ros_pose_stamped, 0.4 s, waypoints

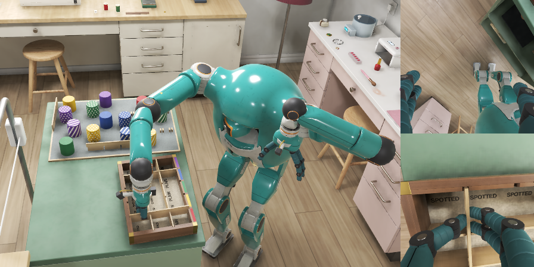R 642 -95 56, -6 -7 -100, -67 -74 9, 0, tips 0 -7 145, 12 8 146, -12 8 145. L 330 251 247, -1 -1 -100, 0 -100 1, 126, tips 0 75 145, 12 -74 147, -12 -74 147. Base. Camera 1407 573 1242, -67 -40 -63, -55 83 6
right_pose: {position: {x: 0.6420, y: -0.0952, z: 0.0564}, orientation: {x: 0.932, y: -0.360, z: -0.018, w: 0.042}}
right_gripper: {position: 0.0000}
right_thumb: {thumb_x: 0.0000, thumb_y: -0.0067, thumb_z: 0.1446}
right_index: {index_x: 0.0115, index_y: 0.0079, index_z: 0.1457}
right_middle: {middle_x: -0.0115, middle_y: 0.0079, middle_z: 0.1454}
left_pose: {position: {x: 0.3299, y: 0.2508, z: 0.2474}, orientation: {x: 1.000, y: 0.000, z: -0.003, w: 0.003}}
left_gripper: {position: 0.1261}
left_thumb: {thumb_x: 0.0000, thumb_y: 0.0751, thumb_z: 0.1454}
left_index: {index_x: 0.0115, index_y: -0.0740, index_z: 0.1466}
left_middle: {middle_x: -0.0115, middle_y: -0.0740, middle_z: 0.1466}
base: {forward: 0.0000, left: 0.0000, turn_left: 0.000}

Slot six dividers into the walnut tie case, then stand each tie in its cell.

right_pose: {position: {x: 0.6433, y: -0.0960, z: 0.0490}, orientation: {x: 0.932, y: -0.359, z: -0.020, w: 0.041}}
right_thumb: {thumb_x: 0.0000, thumb_y: 0.0185, thumb_z: 0.1295}
right_index: {index_x: 0.0115, index_y: -0.0158, index_z: 0.1328}
right_middle: {middle_x: -0.0115, middle_y: -0.0149, middle_z: 0.1326}
left_pose: {position: {x: 0.3299, y: 0.2510, z: 0.2475}, orientation: {x: 1.000, y: 0.000, z: -0.003, w: 0.003}}
base: {forward: -0.0001, left: 0.0000, turn_left: 0.000}
